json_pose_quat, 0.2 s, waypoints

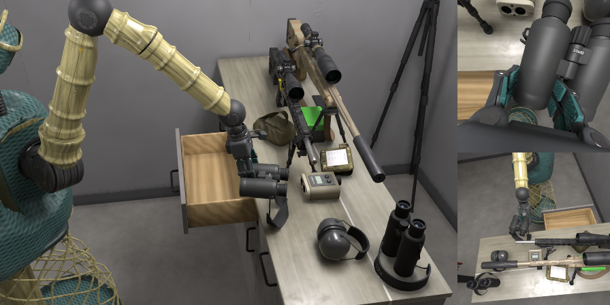R 471 -692 1129, 13 -23 -96, -89 -47 0, 60. Camera -504 -1350 2076, 64 49 -59, 60 -80 -1
{"arm": {"position": [0.471, -0.692, 1.129], "rotation": [0.067, 0.848, -0.513, 0.115], "gripper": 0.060}}

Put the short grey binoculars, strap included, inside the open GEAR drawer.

{"arm": {"position": [0.486, -0.646, 1.127], "rotation": [0.078, 0.805, -0.577, 0.110], "gripper": 0.047}}
